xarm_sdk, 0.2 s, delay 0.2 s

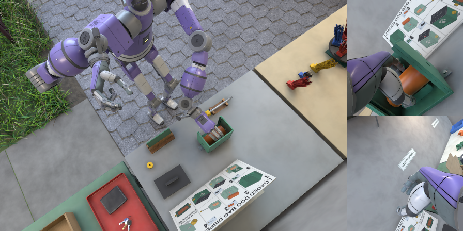R 413 -392 1434, 97 12 -19, 12 -99 0, 37, tips 15 20 124, 24 70 126, 6 73 125, -10 40 66. L 623 -156 893, 56 13 -82, -82 25 -51, 62, tips 15 -7 124, 21 -86 126, 4 -82 125, -13 -86 122. Base. Camera 755 -492 2037, -29 24 -93, 76 65 -7
right.set_servo_cartesian([412.6, -392.1, 1433.8, 179.5, -79.1, 7.6])
right.set_gripper_position(323)
right.move_thumb(15.1, 20.2, 124.4)
right.move_index(23.8, 70.5, 125.6)
right.move_middle(6.4, 72.9, 125.4)
right.move_ring(-10.4, 39.7, 66.4)
left.set_servo_cartesian([622.6, -155.9, 892.7, -147.9, 14.2, -98.4])
left.set_gripper_position(552)
left.move_thumb(14.9, -6.5, 124.4)
left.move_index(20.9, -85.9, 125.8)
left.move_middle(3.7, -82.0, 125.2)
left.move_ring(-13.1, -86.3, 121.8)
base.move(0.0, 0.0, 0.0)

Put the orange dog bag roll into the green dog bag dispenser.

right.set_servo_cartesian([413.5, -392.2, 1433.4, 179.5, -79.1, 7.6])
right.set_gripper_position(163)
right.move_thumb(16.1, 36.2, 121.4)
right.move_index(22.8, 62.5, 123.6)
right.move_middle(6.5, 64.8, 123.4)
right.move_ring(-10.4, 40.7, 64.4)
left.set_servo_cartesian([624.8, -155.9, 893.8, -147.9, 14.3, -98.4])
left.set_gripper_position(592)
left.move_thumb(15.3, -7.2, 124.5)
left.move_index(20.8, -85.5, 125.8)
left.move_middle(4.0, -93.2, 124.6)
left.move_ring(-12.1, -86.4, 121.8)
base.move(0.1, 0.0, 0.0)
